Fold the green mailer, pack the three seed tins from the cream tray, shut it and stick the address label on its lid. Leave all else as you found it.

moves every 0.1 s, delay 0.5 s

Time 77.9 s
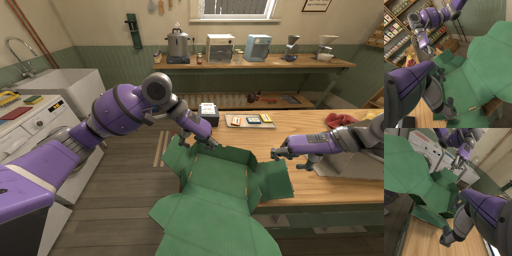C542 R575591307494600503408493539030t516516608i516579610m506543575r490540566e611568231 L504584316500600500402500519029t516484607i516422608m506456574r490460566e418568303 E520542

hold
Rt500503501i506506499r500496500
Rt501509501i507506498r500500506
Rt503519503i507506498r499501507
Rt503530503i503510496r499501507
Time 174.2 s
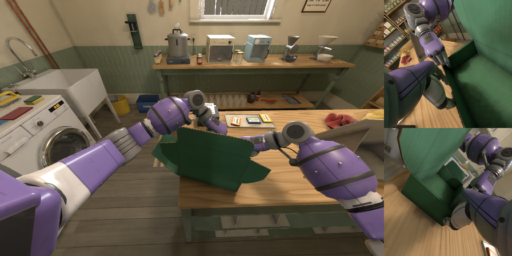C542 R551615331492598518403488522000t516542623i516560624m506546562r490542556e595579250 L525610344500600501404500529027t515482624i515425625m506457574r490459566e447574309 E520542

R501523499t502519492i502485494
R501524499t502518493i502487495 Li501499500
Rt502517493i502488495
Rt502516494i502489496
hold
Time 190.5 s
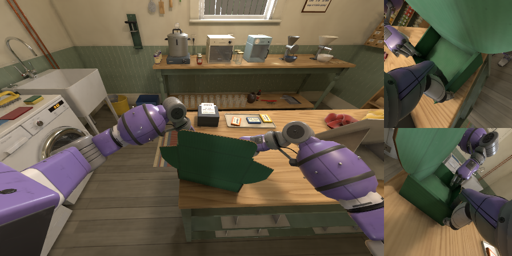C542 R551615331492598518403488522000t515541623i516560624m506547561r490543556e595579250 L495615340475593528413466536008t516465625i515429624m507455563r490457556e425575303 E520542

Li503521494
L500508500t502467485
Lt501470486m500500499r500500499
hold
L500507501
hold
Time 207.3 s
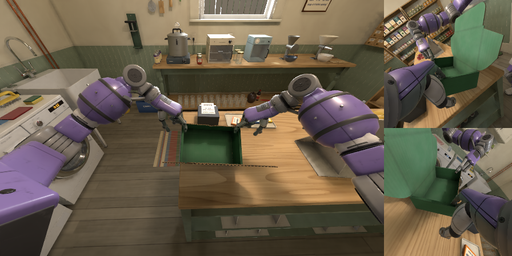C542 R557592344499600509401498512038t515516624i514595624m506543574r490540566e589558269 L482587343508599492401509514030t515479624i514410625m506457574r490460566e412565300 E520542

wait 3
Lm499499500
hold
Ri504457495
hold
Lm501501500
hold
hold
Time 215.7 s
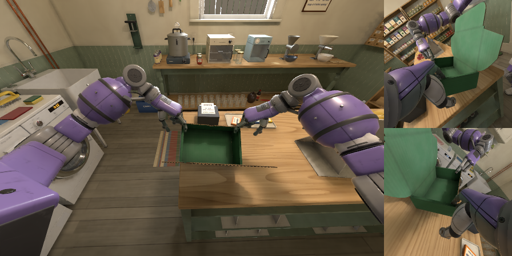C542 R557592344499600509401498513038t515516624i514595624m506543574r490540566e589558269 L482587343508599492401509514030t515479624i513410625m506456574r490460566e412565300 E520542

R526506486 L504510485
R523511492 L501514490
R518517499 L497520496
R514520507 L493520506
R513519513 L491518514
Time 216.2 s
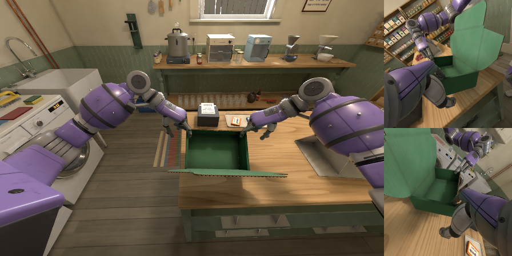C542 R562592338499600509401498513038t515516624i514595624m506543574r490540566e594561263 L488589337508599493401509514030t515479624i514409625m506457574r490460566e411567298 E520542

R512519515 L491517517
R512519515 L491518517
R512520513 L491518516
R512521512 L491519515
R512522511 L491520514
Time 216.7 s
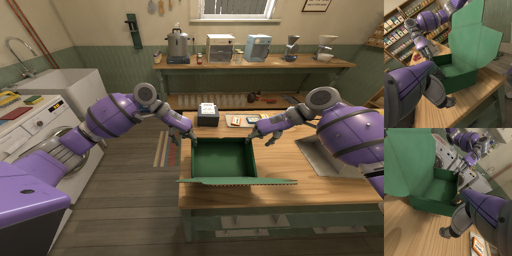C542 R567598335499600509401498513038t515516624i515595624m506543574r490540566e596563260 L492597333509599492401510514031t515479624i514409625m506457574r490460566e412571297 E520542

R512522510 L491521513
R508515506 L495515508
R504507501 L500507503
R502505499i502460494 L502503501
R500505499 L503503501i504535493
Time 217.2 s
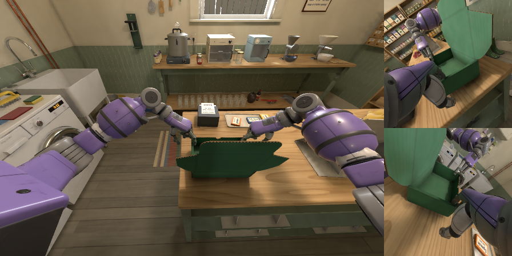C542 R566607343499600509401498513038t515516624i515595624m506543574r490540566e589563267 L492605342509599492402510514030t515479624i514409625m506457574r490460566e417574298 E520542

R499505499 L504503502
R499505499i504471494 L505503502
R501504499i504476495 L502503501i502523494
Ri503481496 Li501519495
Ri502485497 Li501515496
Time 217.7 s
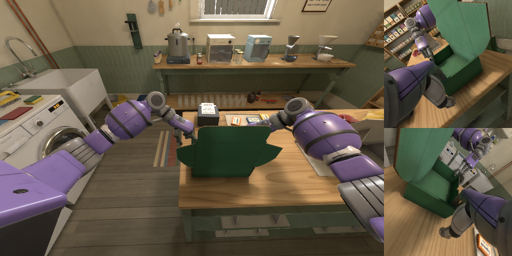C542 R564611345499600509401498513033t515516624i514585625m506543574r490540566e586564269 L494610345509599492402510514026t515479624i515418625m506457574r490460566e421575300 E520542

Ri502488498 L496503500i500513496
Rt500499500i501490498 Lt499504500i500508498
R504504499t500494500i501498501 L498503500t500509500i500499500
R503504499t500490500i500505502 L499502499t500509500i500495501
R501504499t500491500i500510502 L501502499i500492502
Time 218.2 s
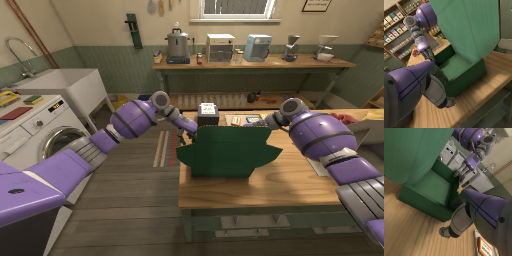C542 R561612345500600509401499514026t515516624i515571624m506543574r490540566e585565269 L498610346508599492402509515020t515479624i517430624m506457574r490460566e424576301 E520542

R499502499i500511501 L503502499t500503500i499490501
R498500499i500513500 Li499488500
Ri500509499
Li499496499
Ri500500499 Li499500500
Li500503500
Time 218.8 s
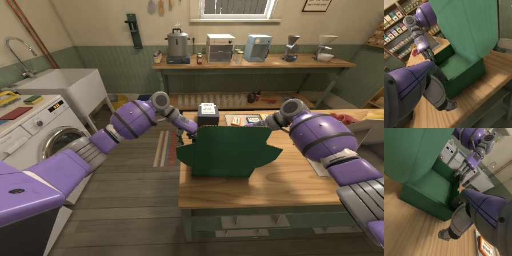C542 R561613345501600509401500515037t515508624i515577626m506543574r490540566e586566268 L497610345507599492401509515031t515487624i516425625m506457574r490460566e424576301 E520542

Li500504500
Li500504500
hold
L500500499
R500500499 L499500498
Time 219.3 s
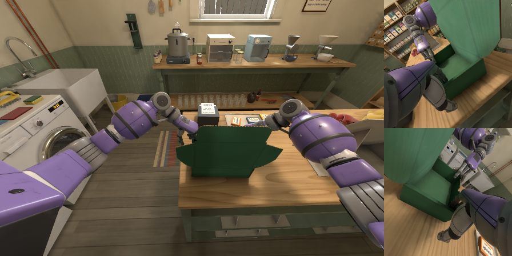C542 R561613345501600509401500515045t515506624i515589625m506543574r490540566e586566268 L498611345507599492401508515038t515488624i515414625m506457574r490460566e424576301 E520542

hold
hold
hold
R500484500t500502500i500497500 L500478500t500496500i500505500
R500469501t500507500i500493500m500500499r500500498e508486502 L497458501t500491500
R501464504500501500500t500502500i500497500m500500501r501500500 L484457503500501500500t500496500i500505500
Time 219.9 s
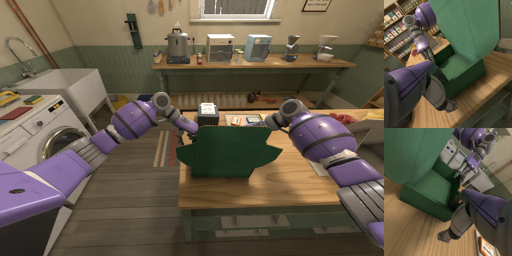C542 R561613344501600509401500515045t515506624i515588625m506543574r490540566e586566268 L498611345507599492401508515036t515488624i515418625m506457574r490460566e424576301 E520542

R502467509500502500500i500501500 L470465506499502500500t500497500i500505500
R503470517500504500500m500500501r500500501 L462470509499503500500t500497500
R505475522499506500500 L461475509500503500500i500503500
R504486514t500499500 L477487505i500503500
L493495502t500492499i501509499m500500498r500500498
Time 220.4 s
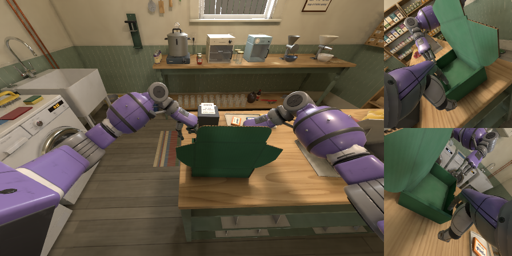C542 R561604345501600509401500515039t515509624i515584625m506543574r490540565e588563268 L496599345507599492401508515028t515483624i515423625m506457574r490460566e423573302 E520542

Lt500499500i500502500m500499500r499500500
Li500498500r500500501
Lm500500501r500500501
R500500501501501500500
B500500501
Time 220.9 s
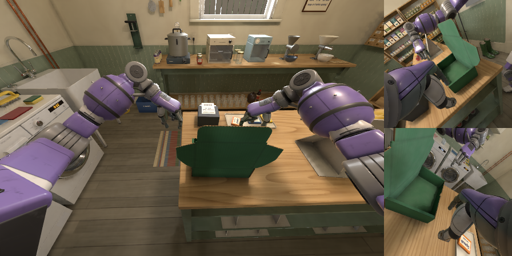C542 R563591352502600508402500521042t515508624i515586625m506543575r490540566e584552275 L480587348507599492402509519020t515479624i515429625m507457574r490460566e416565303 E520542

R502500499 B500499502
R503500499 B499499503
R503501499500501500500 B499499504
R503500499 B499499505
R504500498500501500500 B500499505
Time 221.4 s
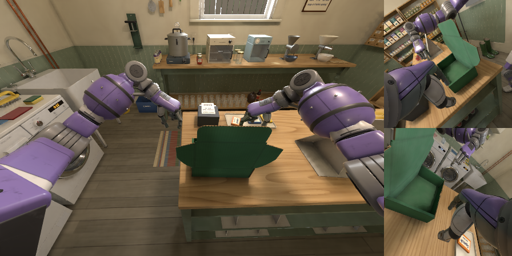C542 R563591352502600509403500522042t515508624i515586625m506543575r490540566e584553274 L480586348507599492402508519022t515479624i515427625m507457574r490460566e416565303 E520542

R505500498 B500499506
R505501498499502500500 B499498507
R506500498 B499498508
R507500497500502500500 B499498509
R507500497 B499497509
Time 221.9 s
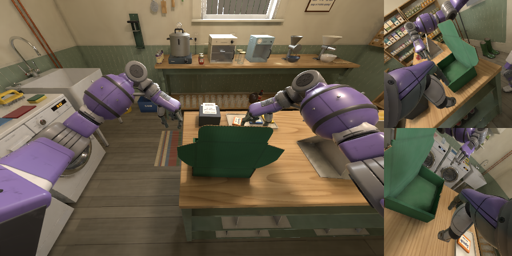C542 R564591352502600509403500523042t515508624i515586625m506543575r490540566e585553273 L480586348507599492402508519022t515479624i515427625m507457574r490460566e416565303 E520542

R507500497500502500500 B499497510
R508499496500503500500 B499497511
R509500496 B498497512
R509500496500502500500 B498497512
R509500495500503500500 B499497513
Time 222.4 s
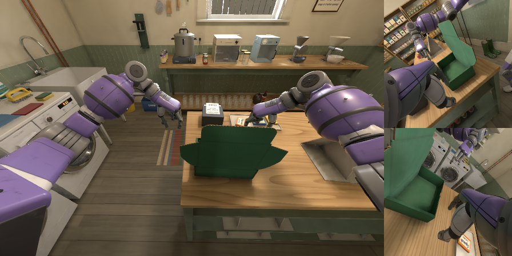C542 R568592350502600508404500526042t515508624i515586625m506543575r490540566e588554272 L480586348507599492402508519022t515479624i515427625m507457574r490460566e416565304 E520542

R510500495500503500500 B499497514
R511501496500503500500 B498496514
R511500495500503500500 B498496515
R511500493500503500500 L500500499 B498496516
R512500493500503500500 B498496517
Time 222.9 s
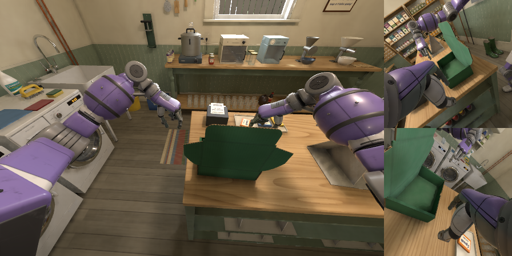C542 R572591348503600508405500531042t515508624i515586625m506543575r490540566e591555269 L480586348507599492402508519022t515479624i515427625m507457574r490460566e416565304 E520542

R512500494500504500500 B498496517
R512500493500504500500 B498495517
R513500492500503500500 B498495518
R514500492500503500500 B498495519
R513500492500504500500 B498495520
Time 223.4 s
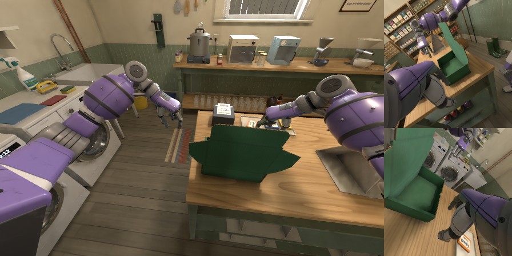C542 R578591345503600508407500536042t515508624i515586625m506543575r490540566e595556265 L480587348507599492402508519022t515479624i515427625m507457574r490460566e416565304 E520542

R513500491500504500500 B498495520
R513500490500504500500e510499487 B498495520
R514500490500504500500e510499487 B497495520
R514501490500505500500e509501488 B497495521
R514501490500505501500e509502487 B498494522
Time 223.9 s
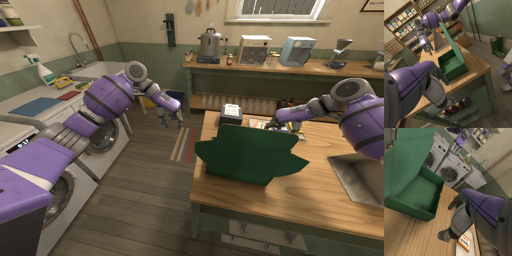C542 R586591341504600508410500543042t515508624i515586625m506543575r490540566e600558259 L480587348507599492402508519022t515479624i515427625m507457574r490460566e416565303 E520542

R514499490500504500500 B498494522
R514501489500504500500 B497494522
R514500488500505500500 B497494523
R514499487500505500500 B497494524
R515500487500505500500 B498494524
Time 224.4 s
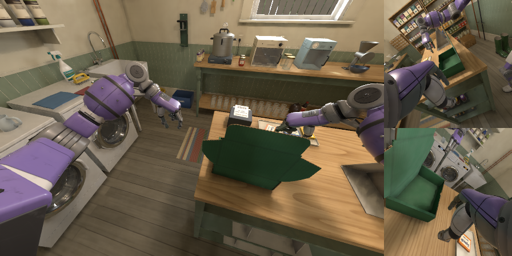C542 R594591336504600508414500551042t515508624i515586625m506543575r490540566e606559252 L480587348507599492402508519022t515479624i515427625m507457574r490460566e416565303 E520542

R514501487500505500500 B498494524
R514500487500504500500 B497494523
R514500486499504500500 B497494524
R513500485500505500500 B497494525
R513500485500505500500 B497493525
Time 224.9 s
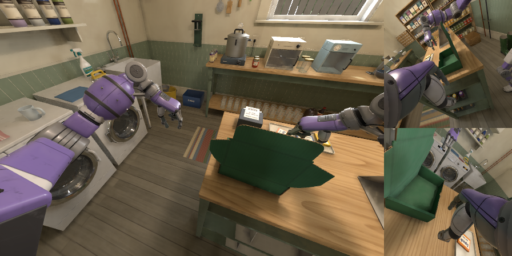C542 R601591330505600508418500558042t515508624i515586625m506543575r490540566e610559244 L480587348507599492402508519022t515479624i515427625m507457574r490460566e416565304 E520542

R513500486500505501500 B497493524
R514500485500505501500 B497494525
R513500484500505500500 B498494525
R511500484500505500500 B498494525
R512501484500505500500 B497494525
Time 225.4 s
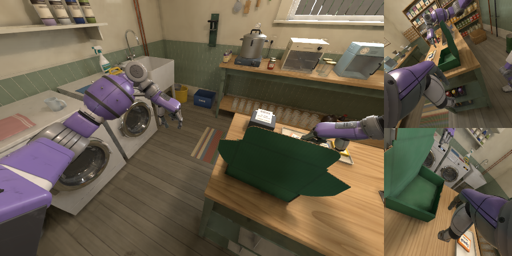C542 R609592322506600507424500565042t515508624i515586625m506543575r490540566e614559235 L480587348507599492402508519022t515479624i515427625m507457574r490460566e416565304 E520542

R512500484500505500500 B497493524
R512499483500505500500 B497493525
R512500483499505500500 B497494525
R511501483499505500500 B497494525
R509500483500505500500 B497493525
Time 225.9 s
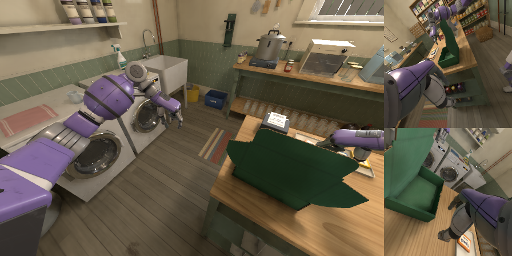C542 R616592313506600507431499572042t515508624i515586625m506543575r490540566e617559225 L480587348507599492402508519022t515479624i515427625m507457574r490460566e416565304 E520542

R510500483500505500500 B497494524
R510500483500505500500 B498494525
R509500484500505500500 B498494524
R509500484500505500500 B497494523
R508500482500505500500 B497494524
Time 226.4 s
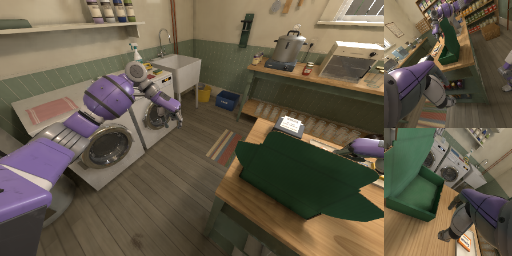C542 R622592304507600505438500578042t515508624i515586625m506543575r490540566e619556214 L480587348507599492402508519022t515479624i515427625m507457574r490460566e416565304 E520542

R508500482500504500500 B497494523
R508500483500504500500 B497494523
R507500484500504501500 B498494523
R506500483500505501500 B498494523
R506500484500505500500 B498494522
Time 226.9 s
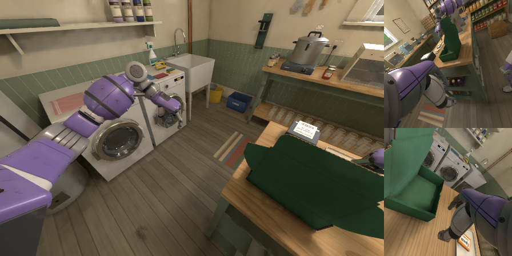C542 R628592293508600505447500585042t515508624i515586625m506543575r490540566e621550202 L480587348507599492402508519022t515479624i515427625m507457574r490460566e416565303 E520542

R505500484500504500500 B497494521
R505500483500504500500 B497495521
R505500484500504500500 B498495520
R504500486500503500500 B498495520
R505500486500504500500 B498495520
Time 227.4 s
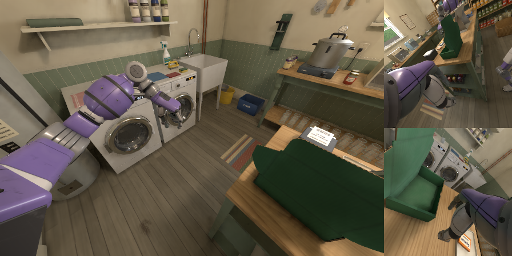C542 R631592285508600504454500589042t515508624i515586625m506543575r490540566e620541193 L480587348507599492402508519022t515479624i515427625m507457574r490460566e416565304 E520542

R505500484500504500500 B498495520
R504499485500504500500 B498495519
R503500486500504500500 B498495518
R503500486500503500500 B498495517
R503500487500503500500 B498496517
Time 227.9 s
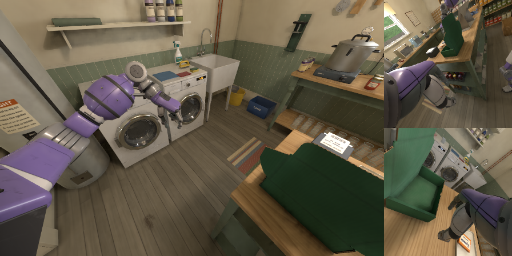C542 R634592276508600504460500592042t515508624i515586625m506543575r490540566e619526186 L480587348507599492402508519022t515479624i515427625m507457574r490460566e416565304 E520542

R503500487500503500500 B498496517
R502500487500503500500 B498496516
R502500488500503500500 B498496515
R502500489500503501500 L500500500 B498496514
R502500489500503500500 B498497514
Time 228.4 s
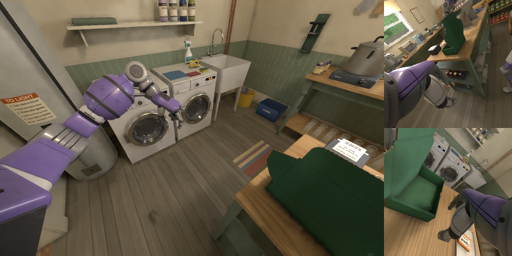C542 R636592268509600503467500594042t515508624i515586625m506543575r490540566e616516182 L480587348507599492402508519022t515479624i515427625m507457574r490460566e416565304 E520542

R502500489500503500500 B499497513
R501500490499502500500 B499497512
R501500492500502500500 B499497511
R501500492500502500500 B499497511
R501500492500502500500 B499497510
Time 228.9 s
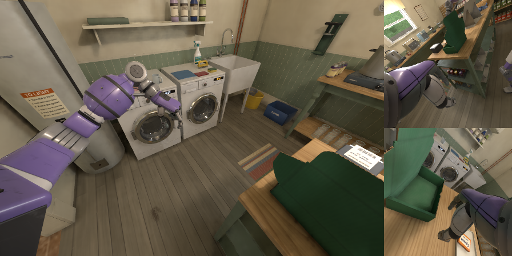C542 R638592262508600503473499596042t515508624i515586625m506543575r490540566e613512179 L480587348507599492402508519022t515479624i515427625m507457574r490460566e416565304 E520542

R500500493500502500500 B498498509
R500500493500502500500 B499498508
R500500493 B499498508
R501500495500501500500 B499498507
R501500496 B499498506
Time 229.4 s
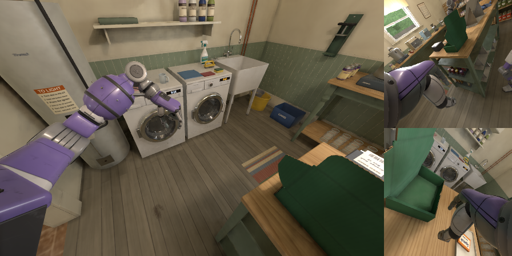C542 R638591257509600502477500597042t515508624i515586625m506543575r490540566e611509176 L480587348507599492402508519022t515479624i515427625m507457574r490460566e416565303 E520542

R501500496500501500500e498495501 B500499505
R500500496500502500500e498495501 Le498497500 B500499504
R500500497 B499499504
hold
R500501498 B500500502
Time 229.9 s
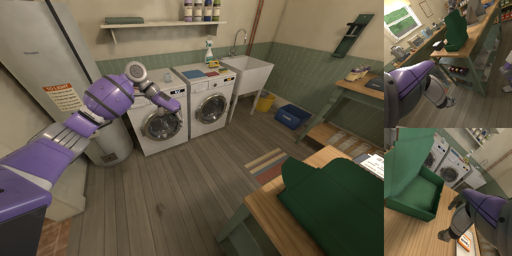C542 R638592253509600502480499598042t515508624i515586625m506543575r490540566e609507174 L480587348507599492402508519022t515479624i515427625m507457574r490460566e416565303 E520542

hold
hold
hold
R500500499
hold
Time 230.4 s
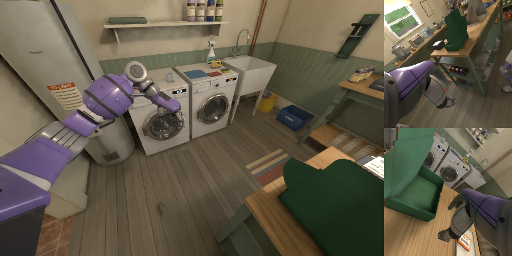C542 R639592252509600502482499598042t515508624i515586625m506543575r490540566e609506174 L480587348507599492402508519022t515479624i515427625m507457574r490460566e415564303 E520542

hold
E499500
E488499
E465497
E435494
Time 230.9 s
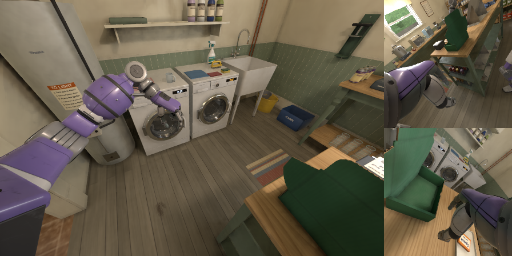C542 R639592251509600502481499598042t515508624i515586625m506543575r490540566e609506173 L480587348507599492402508519022t515479624i515427625m507457574r490460566e415564303 E520542

E403491
E376489
E358487
E350486
E353487
E366488
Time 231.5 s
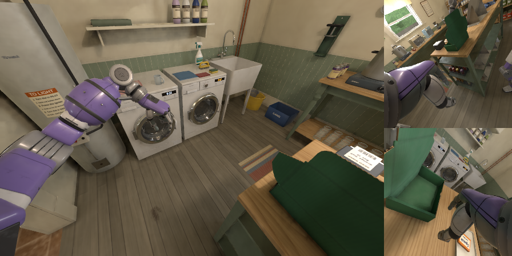C542 R635592268509600503469499595042t515508624i515586625m506543575r490540566e615506187 L466587345508599493401508506022t515479624i515427625m507457574r490460566e407564292 E513542

E388490
E419492
E453496
hold
hold
